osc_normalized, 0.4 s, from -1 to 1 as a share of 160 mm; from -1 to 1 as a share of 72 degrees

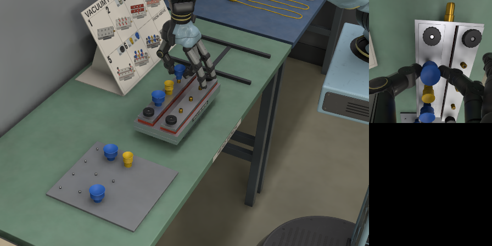R 622 -1 121, -3 0 -100, -100 9 3, 26, tips 0 -27 175, 30 99 175, 0 22 177, -30 95 176. Base. Camera 105 1472 1144, 25 -75 -62, -93 -35 5

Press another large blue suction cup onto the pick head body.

[-0.005, 0.011, -0.036, 0.000, 0.000, 0.000, 0.86, 0.000, 0.000, 0.000, 0.000, 0.000, 0.000, 0.000, 0.000, 0.000, 0.000, 0.000, 0.000, 0.000, 0.000, 0.000]
